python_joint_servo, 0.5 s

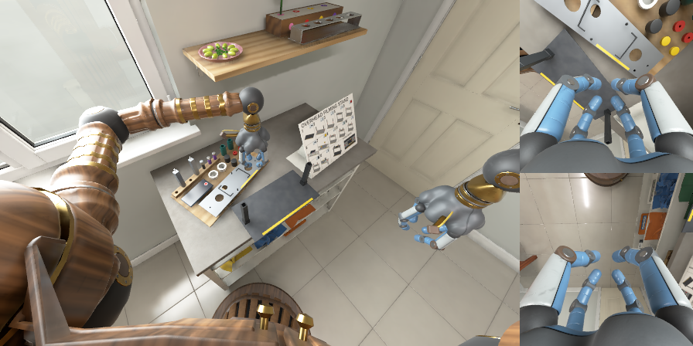R joints 91 84 -90 139 86 -95 47, 426 -410 249, 0 0 -100, 100 2 0, 38, tips 0 -29 179, 28 0 179, 0 29 178, -28 0 179. L joints 44 81 -92 111 80 -91 -56, 635 152 197, 1 -1 -100, 54 84 0, 32, tips 0 26 178, 26 0 179, 0 -26 179, -26 0 178. Torso joints 433. Base. Camera 110 14 810, 60 13 -79, 21 -98 0
right.servo_j([1.589, 1.462, -1.568, 2.428, 1.497, -1.651, 0.816])
right.gripper.move(0.038)
right.move_thumb(0.000, -0.029, 0.179)
right.move_index(0.028, 0.000, 0.179)
right.move_middle(0.000, 0.029, 0.178)
right.move_ring(-0.028, 0.000, 0.179)
left.servo_j([0.769, 1.406, -1.600, 1.930, 1.398, -1.588, -0.977])
left.gripper.move(0.032)
left.move_thumb(0.000, 0.026, 0.178)
left.move_index(0.026, 0.000, 0.179)
left.move_middle(0.000, -0.026, 0.179)
left.move_ring(-0.026, 0.000, 0.178)
torso.move(0.433)
base.move(0.000, 0.000, 0.000)

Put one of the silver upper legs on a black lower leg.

right.servo_j([1.588, 1.462, -1.570, 2.427, 1.495, -1.651, 0.816])
right.move_index(0.029, 0.000, 0.178)
right.move_middle(0.000, 0.028, 0.178)
right.move_ring(-0.028, 0.000, 0.178)
left.servo_j([1.025, 1.407, -1.622, 2.014, 1.389, -1.591, -1.055])
left.move_middle(0.000, -0.027, 0.178)
left.move_ring(-0.027, 0.000, 0.178)
